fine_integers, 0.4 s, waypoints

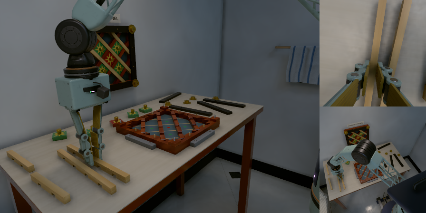R 646 562 29, 0 0 -100, -2 100 0, 15. Base. Camera 92 876 359, 64 -71 -29, -75 -66 -3
64638,56204,2894,306,-31414,20,1497,0,0,0

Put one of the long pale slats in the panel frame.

64494,54980,9279,719,-31432,-10,0,-7,1,1
